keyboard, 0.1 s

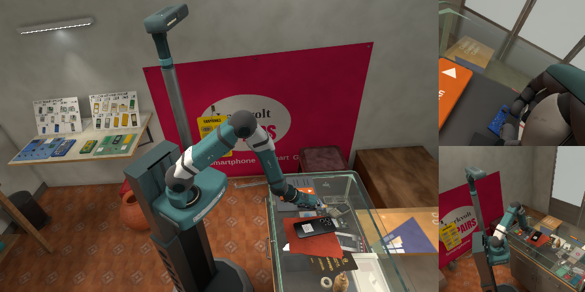R 275 1033 811, 12 97 22, 97 -7 -24, 7, tips 17 31 106, 18 62 108, 6 43 74. Base. Camera 2043, -8 61 79, 99 13 0

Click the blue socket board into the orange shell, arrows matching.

> x4 index 1 -1 0
